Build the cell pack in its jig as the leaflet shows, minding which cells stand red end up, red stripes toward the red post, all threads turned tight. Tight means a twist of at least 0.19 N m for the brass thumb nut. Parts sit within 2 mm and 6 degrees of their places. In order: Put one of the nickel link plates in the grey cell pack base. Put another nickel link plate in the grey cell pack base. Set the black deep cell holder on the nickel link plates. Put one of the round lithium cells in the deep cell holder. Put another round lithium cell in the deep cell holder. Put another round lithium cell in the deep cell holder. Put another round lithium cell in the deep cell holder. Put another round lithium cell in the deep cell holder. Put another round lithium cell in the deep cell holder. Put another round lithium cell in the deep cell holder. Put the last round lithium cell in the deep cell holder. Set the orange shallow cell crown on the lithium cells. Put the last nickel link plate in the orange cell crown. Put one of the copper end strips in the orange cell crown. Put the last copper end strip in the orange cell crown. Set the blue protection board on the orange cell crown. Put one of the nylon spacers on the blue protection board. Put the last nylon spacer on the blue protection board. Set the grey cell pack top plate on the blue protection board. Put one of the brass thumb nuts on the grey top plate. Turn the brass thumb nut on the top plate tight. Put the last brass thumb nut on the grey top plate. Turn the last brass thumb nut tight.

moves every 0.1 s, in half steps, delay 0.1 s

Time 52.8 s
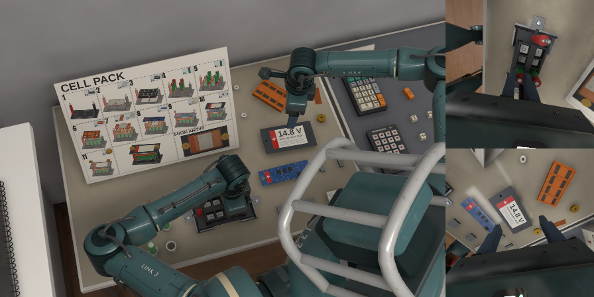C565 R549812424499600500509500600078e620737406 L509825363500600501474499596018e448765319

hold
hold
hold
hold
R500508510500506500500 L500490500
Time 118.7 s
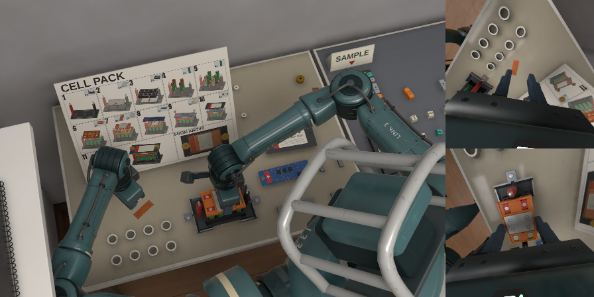C565 R505819366499600499473500596063e571745396 L447813363501600501428500569033e432751289

R510454516500512500500 L515540507
R519446534500522500470 L522556510
R531466554500530500500 L527566511
R543494568498536499500 L524562512
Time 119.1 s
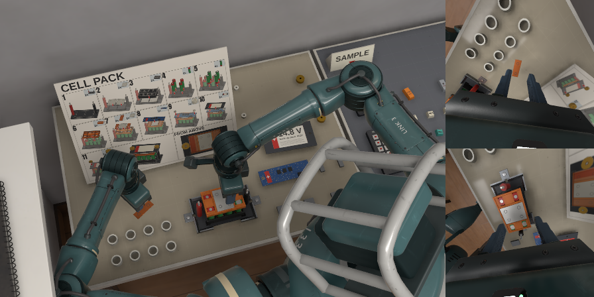C565 R509809372499600500487500599053e578740400 L451824365501600500428500569033e434756293

R546512573498540499500 L516548508
R546518573500540500500 L512528504
R546520573500538500500 L504512501
R546518573500538500500
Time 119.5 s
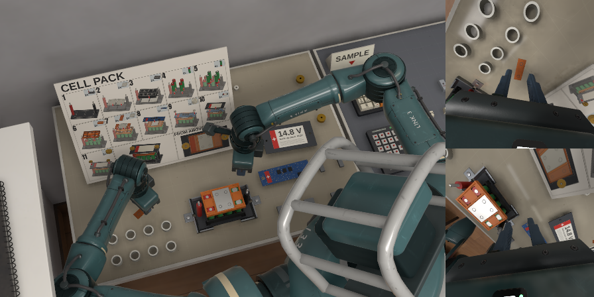C565 R518813388499600499517501599033e591741404 L454831366501600500428500569033e435760295

R549518573500538500500
R550520572501538498500e548500508
R551520570501538498500
R553518568500540500500
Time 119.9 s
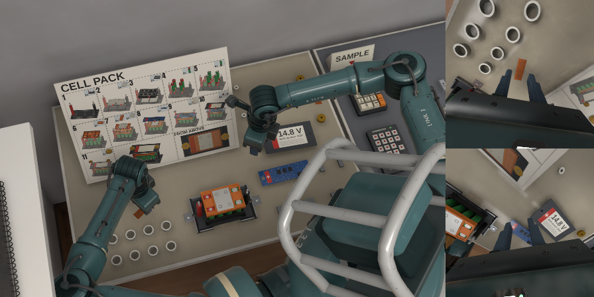C565 R529817404499600499545501590033e602742406 L454831366501600500428500569033e435760295

R554520567500538500500
R557520567500538500500
R556518564500538500500
R556518564500538500500
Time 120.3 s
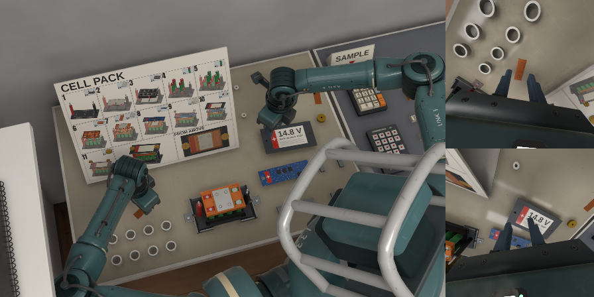C565 R541821419499600499568502573033e612744406 L454831366501600500428500569033e435760295

R559518564501540498500
R560518562501540498500
R562518560500538500500
R562518560500538500500
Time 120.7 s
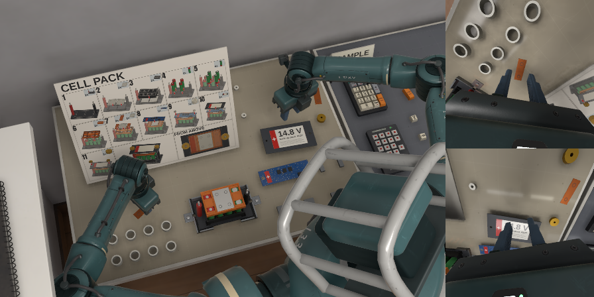C565 R554825432499600499587501550033e620746405 L454831366501600500428500569033e435760295

R562518560501538498500
R563518559501538498500e518500497
R564518557500538500500
R558516555500536500500
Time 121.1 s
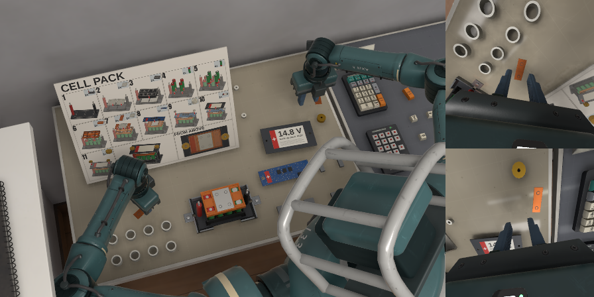C565 R567829445499600499597501523033e625747404 L454831366501600500428500569033e435760295

R544514541500526500500
R528508526501516498500
R513502513501508498500
hold
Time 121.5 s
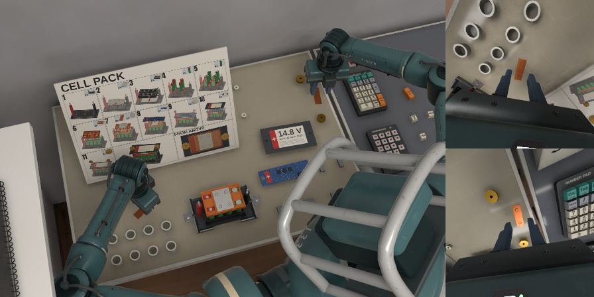C565 R574831452499600499600501509033e625748404 L454831366501600500428500569033e435760295

R500500500500500500500
hold
R500500500
hold
L500506500498500499495
L499516502
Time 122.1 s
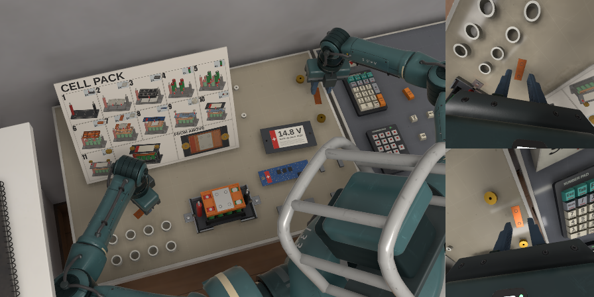C565 R574831452499600499600501509033e625748404 L454831366501600500428501569033e435760295

L499526502
L499532502
L500530500500500500492
L500522500
